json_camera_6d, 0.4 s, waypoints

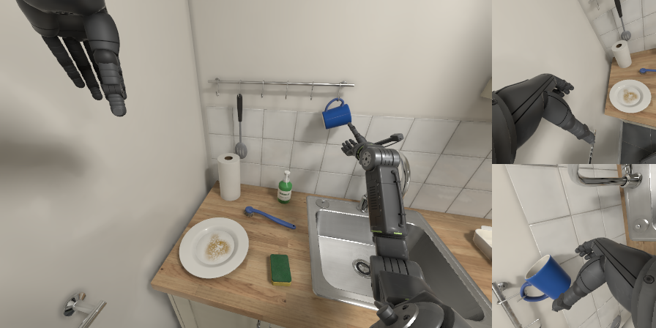R 385 -113 683, -21 -79 57, 43 45 78, 81, tips 13 -14 101, 17 92 102, 3 93 104, -11 94 100, -24 92 83. L -156 -79 223, 0 87 50, 52 43 -74, 81, tips 13 10 103, 18 -89 104, 3 -90 105, -11 -90 102, -24 -88 86. Camera 663, 0 -86 -50
{"right": {"position": [0.385, -0.113, 0.683], "rotation": [0.876, -0.414, -0.248, 0.433, 0.445, 0.784], "gripper": 0.081, "thumb": [0.013, -0.014, 0.101], "index": [0.017, 0.092, 0.102], "middle": [0.003, 0.093, 0.104], "ring": [-0.011, 0.094, 0.100], "little": [-0.024, 0.092, 0.083]}, "left": {"position": [-0.156, -0.079, 0.223], "rotation": [0.852, -0.262, 0.454, 0.524, 0.425, -0.738], "gripper": 0.081, "thumb": [0.013, 0.010, 0.103], "index": [0.018, -0.089, 0.104], "middle": [0.003, -0.090, 0.105], "ring": [-0.011, -0.090, 0.102], "little": [-0.024, -0.088, 0.086]}}

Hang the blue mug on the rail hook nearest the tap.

{"right": {"position": [0.384, -0.087, 0.650], "rotation": [0.873, -0.416, -0.255, 0.438, 0.440, 0.784], "gripper": 0.081, "thumb": [0.013, -0.014, 0.101], "index": [0.017, 0.092, 0.102], "middle": [0.003, 0.093, 0.103], "ring": [-0.011, 0.093, 0.100], "little": [-0.023, 0.091, 0.083]}, "left": {"position": [-0.156, -0.079, 0.223], "rotation": [0.852, -0.262, 0.452, 0.523, 0.427, -0.737], "gripper": 0.081, "thumb": [0.013, 0.010, 0.103], "index": [0.018, -0.089, 0.104], "middle": [0.003, -0.090, 0.105], "ring": [-0.011, -0.090, 0.102], "little": [-0.024, -0.088, 0.086]}}
